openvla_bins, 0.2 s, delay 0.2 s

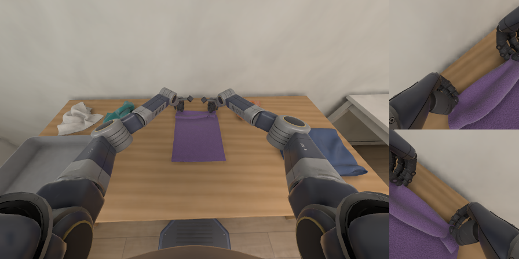R 105 -119 851, -9 60 79, -13 -80 59, 0, tips 17 45 121, 23 58 125, 5 57 125, -13 52 122, -28 54 109. L -83 -124 851, 8 60 79, -11 80 -60, 0, tips 15 -47 121, 20 -58 126, 3 -54 124, -13 -51 122, -28 -53 109. Base. Head 0 52. Camera 1426, 0 -62 -79

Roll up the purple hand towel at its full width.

128 126 123 141 128 130 0 128 128 128 128 127 128 128 127 128 128 128 128 128 128 128 128 125 122 140 129 126 0 128 128 128 128 128 128 128 129 128 128 129 128 128 128 128 128 128 128 128 128
